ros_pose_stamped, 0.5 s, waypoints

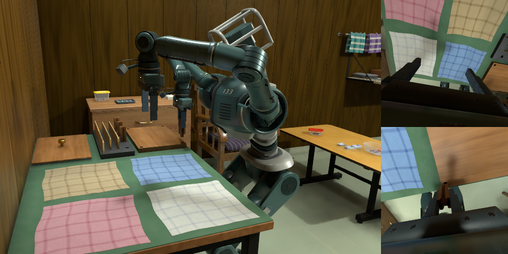R 267 -80 108, 0 1 -100, 4 -100 -1, 23. L 483 251 247, 0 0 -100, 0 -100 0, 110. Base. Camera 684 1186 458, -33 -91 -26, -94 33 2
right_pose: {position: {x: 0.2673, y: -0.0805, z: 0.1082}, orientation: {x: -1.000, y: -0.020, z: 0.000, w: 0.004}}
right_gripper: {position: 0.0235}
left_pose: {position: {x: 0.4831, y: 0.2509, z: 0.2465}, orientation: {x: 1.000, y: 0.001, z: 0.000, w: 0.000}}
left_gripper: {position: 0.1100}
base: {forward: 0.0000, left: 0.0000, turn_left: 0.000}

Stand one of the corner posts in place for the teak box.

right_pose: {position: {x: 0.2647, y: -0.0808, z: 0.0930}, orientation: {x: -1.000, y: -0.020, z: 0.001, w: 0.004}}
right_gripper: {position: 0.0000}
left_pose: {position: {x: 0.4831, y: 0.2510, z: 0.2461}, orientation: {x: 1.000, y: 0.001, z: 0.000, w: 0.000}}
base: {forward: -0.0002, left: -0.0003, turn_left: 0.000}
